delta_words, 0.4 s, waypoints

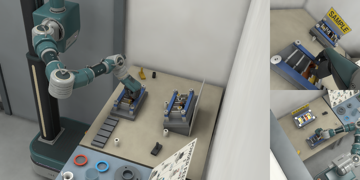R 40 1097 1312, -7 100 1, 97 7 -22, 9, tips 15 29 125, 16 62 124, 6 43 72, -10 41 64, -21 39 58. Base. Camera 1170, 3 63 78, 100 -5 0

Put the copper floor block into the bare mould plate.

R right 2 up 11 near 3 cw 1 open 5t500500500i498511502m500500502r500500501l500500501 B500500500
